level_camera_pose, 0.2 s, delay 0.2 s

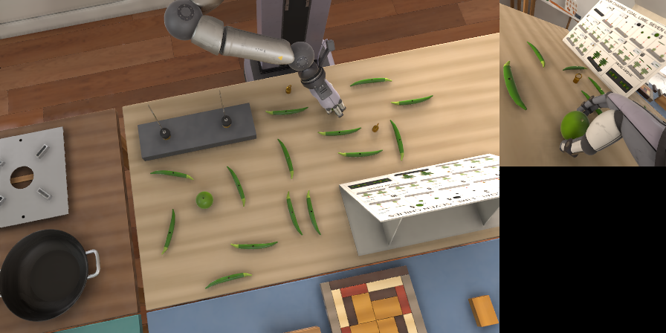R 198 1082 533, 25 96 16, 53 0 -85, 50, tips 13 4 105, 20 65 105, 6 68 105, -8 34 55. Base. Camera 1109, -3 95 31, 100 3 0
R550770383525596516553500415050t500500500i500500500m500500500r500500500 B500500500

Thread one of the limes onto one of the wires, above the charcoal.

R550771383525596516553500415035t500506500i500492500m500492500r500500499
